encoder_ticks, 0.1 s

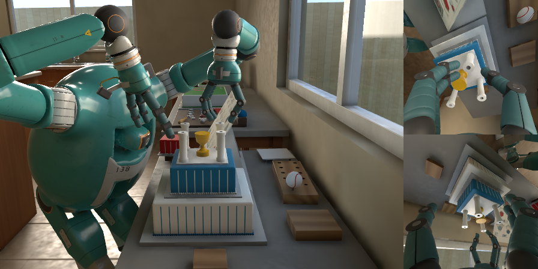R joints 124 95 -56 124 123 -86 -91, 406 -190 284, 14 33 -93, -92 40 0, 126, tips 0 -72 145, 12 71 147, -12 71 147. L joints 141 50 -76 94 -61 99 87, 454 27 271, -5 -1 -100, 99 15 -5, 38, tips 0 27 146, 12 -27 147, -12 -28 147. Torso joints 340. Base. Camera 942 -792 474, -54 80 -26, 83 56 -2
3457,3127,1411,3458,3447,1067,1009,126,0,-72,145,12,71,147,-12,71,147,3653,2618,1183,3117,1349,3173,3037,38,0,27,146,12,-27,147,-12,-28,147,340,0,0,2048

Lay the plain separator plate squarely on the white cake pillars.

3457,3127,1411,3458,3447,1067,1009,126,0,-73,145,12,72,147,-12,71,147,3661,2616,1188,3105,1355,3186,3033,40,0,29,146,12,-28,147,-12,-29,147,340,0,0,2048
